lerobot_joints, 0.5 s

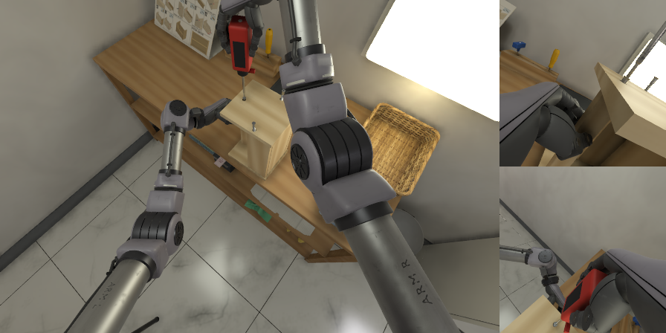R joints 82 -18 47 30 -106 -34, 655 22 1221, -11 3 -99, 37 93 -1, 36, tips 12 20 124, 23 69 125, 5 72 125, -13 74 122, -35 82 110. L joints 40 -3 62 63 -70 5, 660 19 955, -23 -88 -41, -97 26 -1, 9, tips 14 -36 123, 22 -59 125, 5 -61 125, -12 -63 123, -30 -56 110. Torso joints 463. Base. Head 0 66. Camera 220 0 1553, 41 0 -91, 0 -100 0
{"right_j1.pos": 81.7, "right_j2.pos": -18.2, "right_j3.pos": 47.2, "right_j4.pos": 29.9, "right_j5.pos": -106.4, "right_j6.pos": -33.7, "right_grip.pos": 37, "right_thumb_x.pos": 12.0, "right_thumb_y.pos": 20.4, "right_thumb_z.pos": 124.0, "right_index_x.pos": 22.5, "right_index_y.pos": 69.5, "right_index_z.pos": 125.0, "right_middle_x.pos": 5.0, "right_middle_y.pos": 72.4, "right_middle_z.pos": 125.0, "right_ring_x.pos": -13.2, "right_ring_y.pos": 73.6, "right_ring_z.pos": 121.8, "right_little_x.pos": -35.3, "right_little_y.pos": 81.7, "right_little_z.pos": 110.0, "left_j1.pos": 40.0, "left_j2.pos": -2.8, "left_j3.pos": 61.7, "left_j4.pos": 62.8, "left_j5.pos": -69.9, "left_j6.pos": 5.2, "left_grip.pos": 9, "left_thumb_x.pos": 14.0, "left_thumb_y.pos": -36.3, "left_thumb_z.pos": 123.5, "left_index_x.pos": 21.5, "left_index_y.pos": -59.2, "left_index_z.pos": 125.0, "left_middle_x.pos": 5.0, "left_middle_y.pos": -60.8, "left_middle_z.pos": 125.4, "left_ring_x.pos": -12.2, "left_ring_y.pos": -63.1, "left_ring_z.pos": 123.0, "left_little_x.pos": -29.9, "left_little_y.pos": -55.9, "left_little_z.pos": 109.7, "t1.pos": 462.9, "forward.pos": 0.0, "left.pos": 0.0, "turn_left.pos": 0.0, "pan.pos": 0.0, "tilt.pos": 65.9}

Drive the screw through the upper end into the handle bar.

{"right_j1.pos": 79.7, "right_j2.pos": -18.5, "right_j3.pos": 49.5, "right_j4.pos": 28.7, "right_j5.pos": -106.2, "right_j6.pos": -32.2, "right_grip.pos": 21, "right_thumb_x.pos": 28.3, "right_thumb_y.pos": 68.4, "right_thumb_z.pos": 101.9, "right_index_x.pos": 20.6, "right_index_y.pos": 43.8, "right_index_z.pos": 116.3, "right_middle_x.pos": 5.0, "right_middle_y.pos": 55.2, "right_middle_z.pos": 118.9, "right_ring_x.pos": -14.2, "right_ring_y.pos": 66.1, "right_ring_z.pos": 120.1, "right_little_x.pos": -35.5, "right_little_y.pos": 81.7, "right_little_z.pos": 109.9, "left_j1.pos": 39.4, "left_j2.pos": -3.1, "left_j3.pos": 63.0, "left_j4.pos": 61.5, "left_j5.pos": -69.4, "left_j6.pos": 6.6, "left_grip.pos": 0, "left_thumb_x.pos": 24.9, "left_thumb_y.pos": -75.6, "left_thumb_z.pos": 101.4, "left_index_x.pos": 19.6, "left_index_y.pos": -35.6, "left_index_z.pos": 113.7, "left_middle_x.pos": 5.0, "left_middle_y.pos": -38.7, "left_middle_z.pos": 112.2, "left_ring_x.pos": -11.2, "left_ring_y.pos": -49.5, "left_ring_z.pos": 117.4, "left_little_x.pos": -30.3, "left_little_y.pos": -56.6, "left_little_z.pos": 109.7, "t1.pos": 462.6, "forward.pos": 0.2, "left.pos": 0.1, "turn_left.pos": 0.0, "pan.pos": 0.0, "tilt.pos": 65.9}
